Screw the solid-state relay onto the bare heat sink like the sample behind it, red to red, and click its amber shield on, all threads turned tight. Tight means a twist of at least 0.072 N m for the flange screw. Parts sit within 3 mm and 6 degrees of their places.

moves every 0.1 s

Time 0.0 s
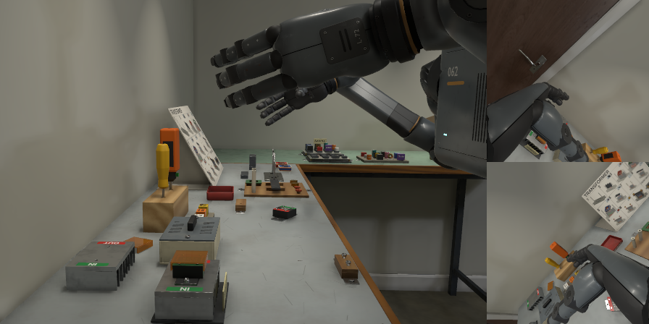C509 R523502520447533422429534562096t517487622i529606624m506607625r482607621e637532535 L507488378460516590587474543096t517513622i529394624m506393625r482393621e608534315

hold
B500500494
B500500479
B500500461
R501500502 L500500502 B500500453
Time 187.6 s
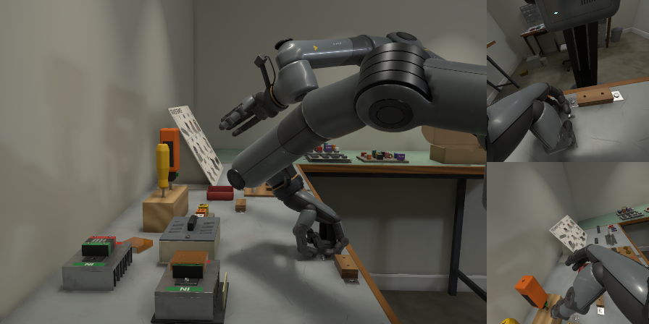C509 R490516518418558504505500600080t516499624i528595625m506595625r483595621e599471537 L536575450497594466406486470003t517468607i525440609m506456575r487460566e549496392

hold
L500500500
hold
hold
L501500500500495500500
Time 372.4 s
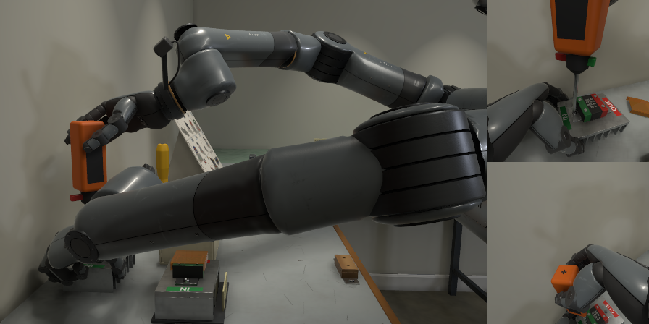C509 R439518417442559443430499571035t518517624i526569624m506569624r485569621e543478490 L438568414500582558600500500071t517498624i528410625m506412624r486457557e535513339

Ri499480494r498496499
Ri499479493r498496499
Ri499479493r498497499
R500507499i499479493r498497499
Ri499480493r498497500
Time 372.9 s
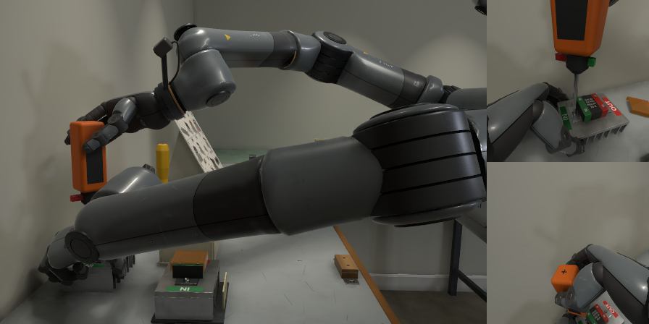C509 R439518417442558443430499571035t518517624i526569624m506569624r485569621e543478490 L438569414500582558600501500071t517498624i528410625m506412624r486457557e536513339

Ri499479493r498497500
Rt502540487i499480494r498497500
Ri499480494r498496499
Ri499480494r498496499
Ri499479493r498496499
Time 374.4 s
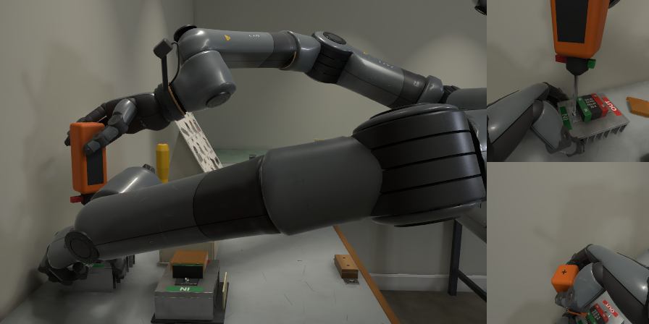C509 R439518417442559443430499571035t517517624i525569625m506569624r485569621e543478490 L438569414500582558600501500071t517498624i528410625m506412624r486457557e535513339

R500506500i499480493m500487495r498496499
Ri499480493r498496499
R499506500i499480493r498496499
R499506500i499480494r498496499
Ri499480494r498496499
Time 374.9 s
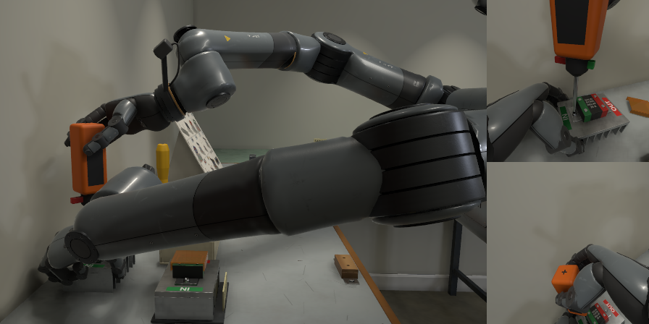C509 R439519417442558443429500571035t516517624i525569625m506569624r485570621e543478491 L438568414500582558600501500070t517498624i528410625m506412624r486457557e535513339

Ri499480494r498496499
Ri499480493r498495499
Rt504539487i499479493r498494499
Rt505538488i499479493m500484494r498493498
Rt506538488i499479493r498493498
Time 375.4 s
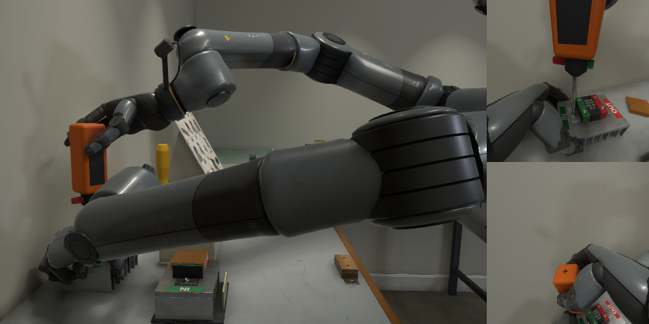C509 R439518417443558442428500570035t514518623i526569625m506571625r485572622e543478491 L438568414500582558600501499069t516496623i528410625m506412624r486457557e535513339

Ri499479493r498493498
Ri499479493r498494498
Ri499479493r498494499
Ri499479493r498494499
Ri499479493r498494499
Ri499479493r498494498
Rt506538488i499479493r498494498
Ri499479493r498494498 Lt508463496m499521497
Ri499479493r498494499
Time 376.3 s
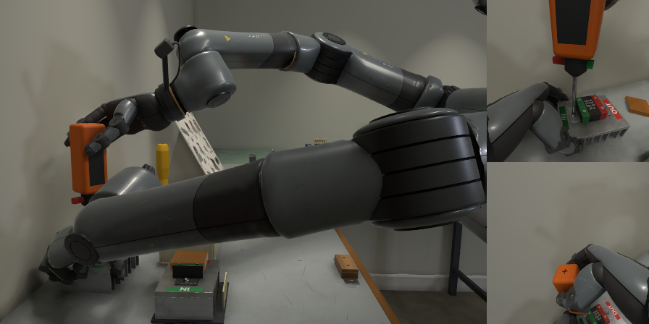C509 R439519417443558442428500570035t515518623i526569625m506570625r485572621e543478491 L439568414501582558600501498069t515496623i528410625m506411625r486457557e535514339

R498505502i499479493r498495499
R498501502i499479493r498495499
R498499502501499499500i499479493r498494499
R498500502501493500500i499479493r498494499
R498500502501488500500i499479493r498494499
R498501502500486500500t506539488i499479493r498494499
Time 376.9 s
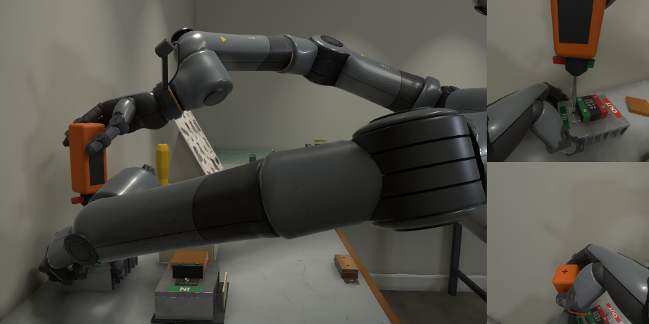C509 R439518416449559438423500563035t516518623i526569625m506570625r485571622e543480495 L438569414500582558600501498069t517496624i528410625m506412625r486457557e536513339

R498501501500487500500i499479493r498494499
R499501500500490500500i499479493r498495499
R499500500500493500500i499479493r498495499
Ri499479493r498495499
R500498500i499479493r498495499
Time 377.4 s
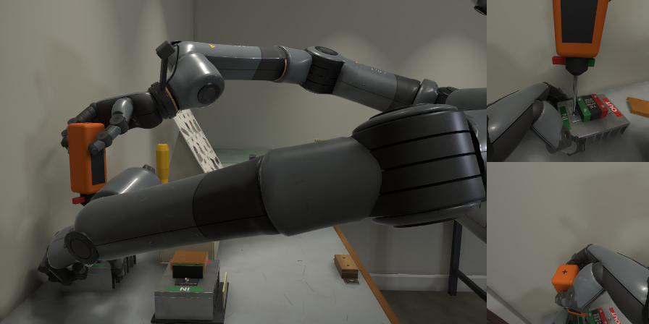C509 R439518417462559429412500547035t517517624i526569625m506569625r485570621e543484500 L438569414499582558600501500069t519497624i528410625m506412625r486457557e536513339

R500495500i499479493r498495499
R501487501i499479493r498495499
R502474504500501500500i499479493r498495499
R506469515501505500500i499479493r498495499 Lt502462495i499521499m499519497
R513475531502511499500i499479493r498495499
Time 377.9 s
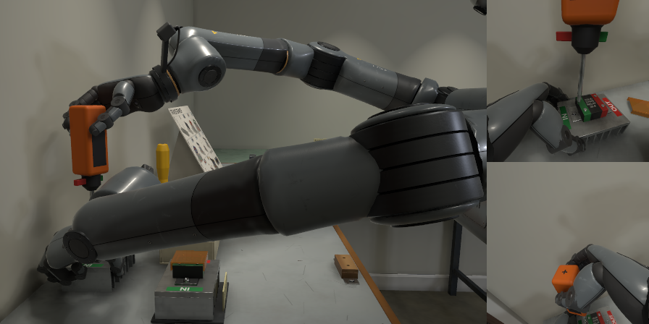C509 R439511418461559430413500549035t517517624i526569625m506569625r485570621e545480502 L438568414500582558600501500069t520497624i528410625m506413625r486457557e536513339

R518483543502516498500i499479493r498495499
R518485549502517498500i499479493r498495499
R518486549502517498500i499479493r498495499e522478520
R518487548502517498500i499479493r498495499
R518487547502516498500i499479493r498495499 Lt502462495i499521499m499520497
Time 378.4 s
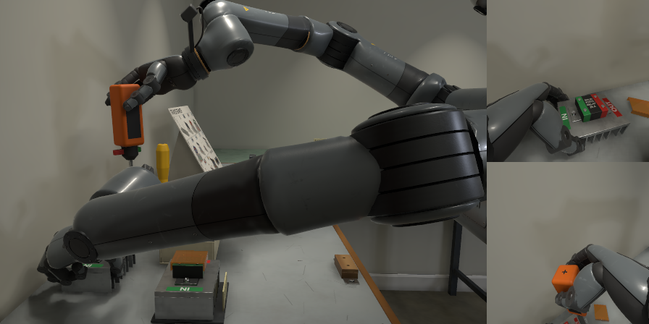C509 R448502445443563448433500574035t517517624i526569625m506569625r485570621e556468514 L438568414500582558600501500069t519497624i528410625m506412625r486457557e536513339

R517486548502516498500i499479493r498495499
R517486549502516498500i499479493r498495499
R517486548501515498500i499479493r498495499
R516486548501515498500i499479493r498495499
R515486548501515498500i499479493r498495499e519493513
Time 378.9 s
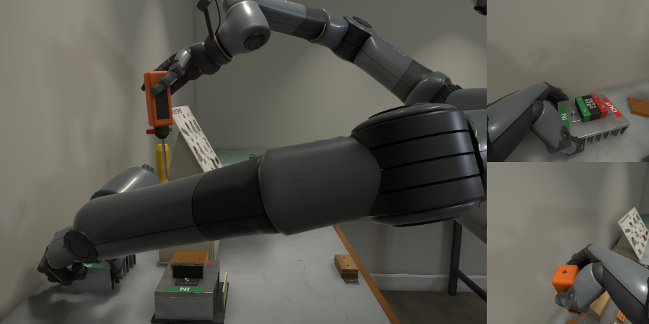C509 R456496469433566466454500589035t517517624i526569625m506569625r485570621e566464524 L438568414500582558600501500069t518496623i528410625m506412625r486457557e536513339

R515487548501515499500i499479493r498495499
R513488549500515500500i499479493r498495499
R510490550500515500500i499479493r498495499
R507495551500515501500i499479493r498495499 Lt502462496i499521499m499520497
R501500550500516502500i499479493r498495499
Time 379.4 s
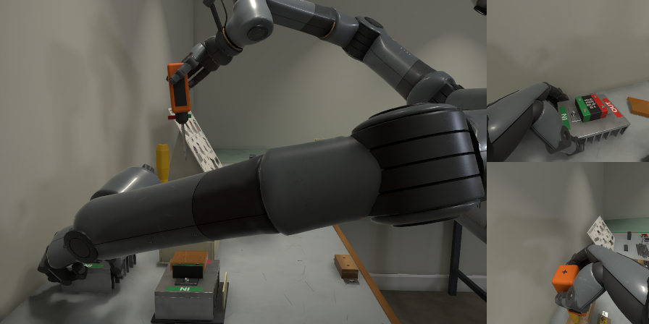C509 R462490500426566488483500599035t517517624i526569625m506569624r485570621e575464531 L438568414500582558600501500069t517496624i528410625m506412625r486457557e536513339

R493508547500517504500i499479493r498495499
R485518541501516505500i499479493r498495499e489504496
R478528531501514505500i499479493r498495499e480506490
R479530520501511505500i499479493r498495499
R488527509i499479493r498495499
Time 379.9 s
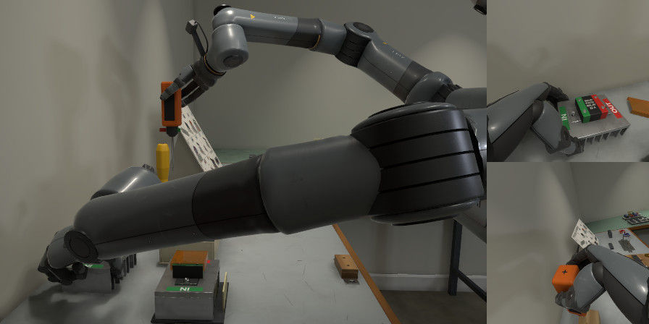C509 R453501521420560509511499599035t517517624i526569625m506569624r485570622e568467529 L438568414500582558600501500069t516497624i527410625m506412625r486457557e536513339

R497518502500502501500i499479493r498495499
R501508499t504540487i499479493r498495499
Ri499479493r498495499
Ri499479493r498495499
Ri499479493r498494499
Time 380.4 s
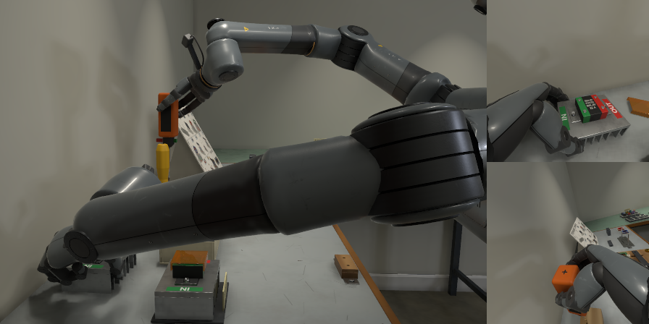C509 R452506521420559511512499599035t517517624i526569625m506569625r485570622e566469528 L438568414499582558600501500069t516497624i527410625m506412625r486457557e536513339

Ri499479493r498494498
Ri499479493r498494498
Ri499479493r498494498
Ri499479493r498495499
R501501500500499500500i499479493r498495499
R502506501500496500500i499479493r498495499
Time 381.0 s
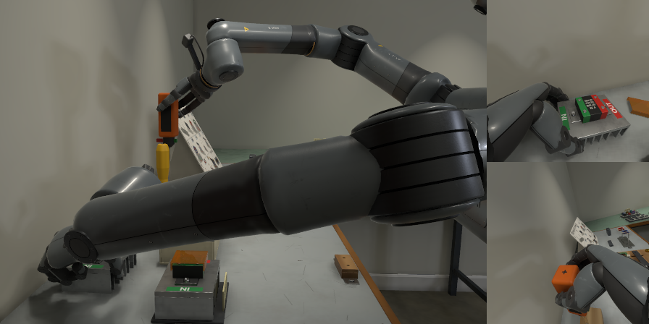C509 R452506521420559510512499599035t517517624i526569625m506569624r485570621e567469529 L438568414500582558600501500069t516497624i527410625m506412625r486457557e536513339

R503510502500495500500i499479493r498495499
R503511501500496500500i499479493r498495499
R502512500500497499500i499479493r498495499
R501511500i499479493r498495499 Lt505462495i499520499m499520497
R500508500i499479493r498495499
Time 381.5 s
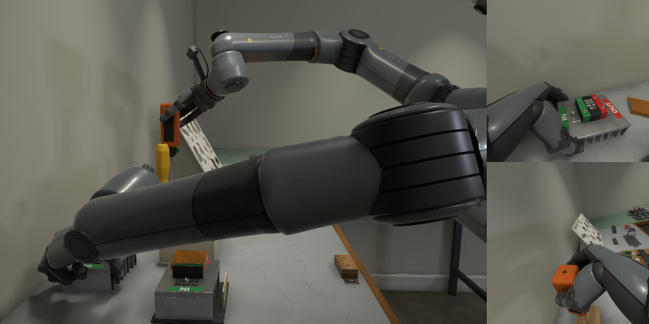C509 R453513522420559505505499600035t517517624i526569625m506569624r485570621e568471532 L438568414500582558600501500069t516497623i527410625m506412625r486457557e536513339

R500504499i499479493r498495499
Ri499479493r498495499
Ri499479493r498495499
R501498500i499479493r498495499
Ri499479493r498495499
Ri499479493r498495499
Ri499479493r498495499
R501498500i499479493r498495499
Ri499479493r498495499
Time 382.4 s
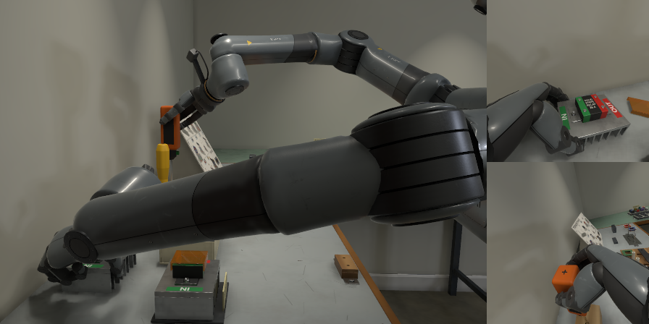C509 R453514522420559505505499600035t517517624i526569625m506569625r485570621e568471532 L438569414500582558600501500069t517496623i528410625m506412625r486457557e536513339

Ri499479493r498495499
Ri499479493r498495499
R500500500i499479493r498495499
R500506500i499479493r498495499
R501514499i499479493r498495499
R501522499i499479493r498495499
R500526500i499479493r498495499
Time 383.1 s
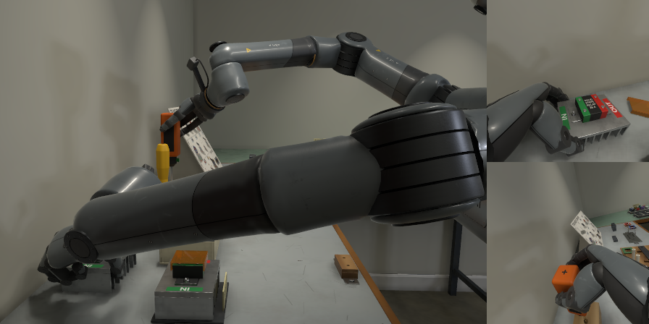C509 R453520522420559505505499600035t517517624i526569625m506569625r485570621e567473532 L438568414500582557600501500069t517496623i528410625m506412625r486457557e536513339

R500523500i499479493r498495499
R501516500i499479493r498495499
R501508499i499479493r498495499
Ri499479493r498495499
Ri499479493r498495498
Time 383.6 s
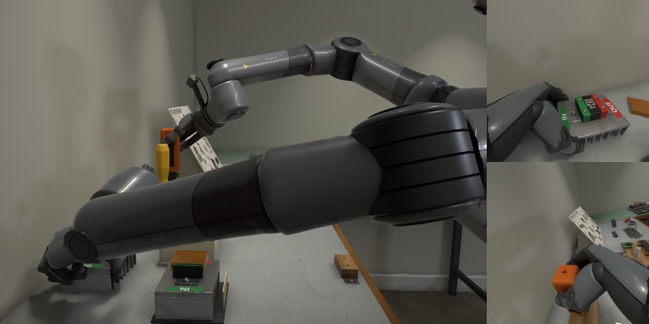C509 R453528521420559505505499600035t517517624i526569625m506569624r485570621e565475532 L438569414500582558600501500069t517496623i528410625m506412625r486457557e536513339

R501498500i499479493r498494498
R501499500t503532492i499483495m499488496r499496499
Rt501513498i500493498m500495498r499498500 Lt502462496i499520499m499520497
Rt500499500i500501500m500501500r500501500 Li499520499m499520497
Rt500499500r500501500 Li499520499m499520497
Rt500499500i500502500m500502500r500502500 Li499520499m499520497
Rt500499500i500502500m500502500r500503500 Li499520499m499520497
Rt501497500i501506500m500506500r499506500 Lt504462496i499520499m499520497
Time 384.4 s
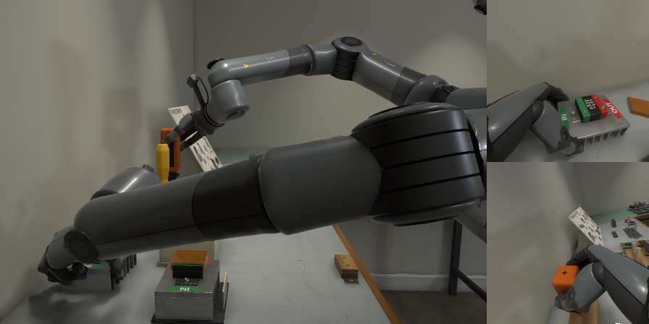C509 R453527522420559505505499600041t516514624i526571625m506572625r485572621e565475532 L438568414499582558600501500069t516497623i527410625m506412625r486457557e536513339

Rt501494499i501511500m500510500r499511500 Li499520499m499520497
Rt500490500i501515500m500514500r499513500 Li499520499m499520497
Rt500488500i502517500m500517500r499515500 Li499520499m499520497
Rt500490500i501514500m500514500r499514500 Li499520499m499520497
hold
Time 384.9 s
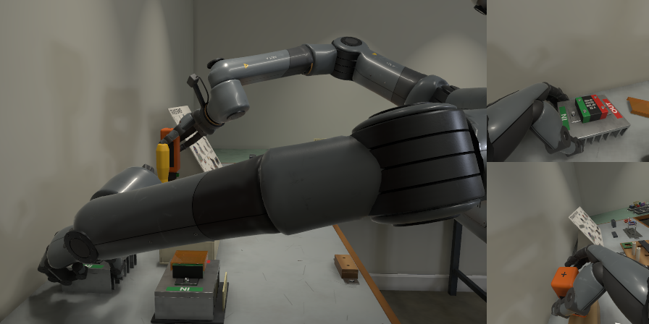C509 R453527522420559505505499600070t517502624i527590625m506589625r484588622e565475532 L438568414500582558600501500069t516497623i527410625m506412625r486457557e536513339

hold
hold
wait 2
R501499500
R507495500
R515489499e513491505 Lt505462496i499520499m499520497
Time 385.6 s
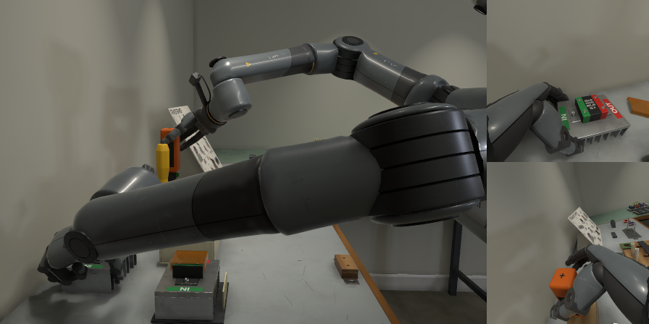C509 R454527522420559505505499600080t517498623i528595625m506595625r483595621e566475533 L438568414500582558600501500069t516497623i527410625m506412625r486457557e536513339

R523483498
R528479497
R526481498500500500500
R521485498
R512492499
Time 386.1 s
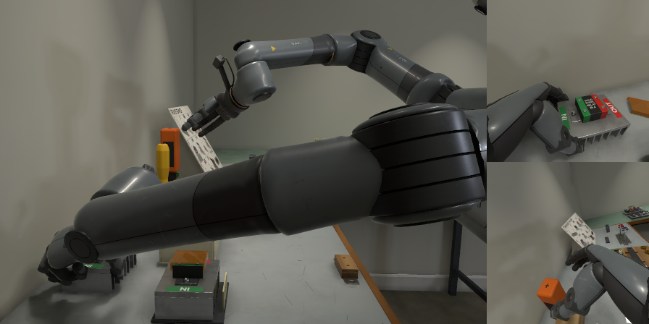C509 R468517521419559505505499600080t517498623i528595625m506595625r483595621e577470538 L438568414500582558600501500069t517497624i527410625m506412625r486457557e536513339

hold
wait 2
Li499520499m499520497
Li499520499m499520497
R499500500 Li499520499m499520497
Li499520499m499520497
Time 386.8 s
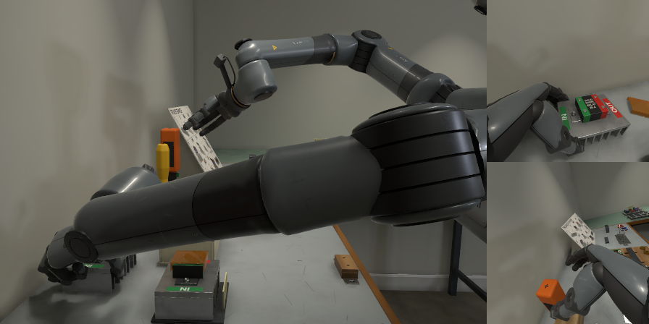C509 R468517521420559505505499600080t517498623i528595625m506595625r483595621e578470538 L438568414500582558600501500069t517497624i527410625m506412625r486457557e536513339

Li499520499m499520497
Li500520499m499520497
Li500520499m499520497
Li500520499m499520497
Rt500498500i500503500m500490499r501494499 Li500520499m499520497
Rt500494500i501506500m500468486r502474494 Li500520499m499520497
Rt500491499i501509499m500453464r504453473 Li500520499m499520497
Rt500491499m500463457r503453452 Li500520499m499520497
Ri500504499m500481466r502472457 Li500520499m499520497
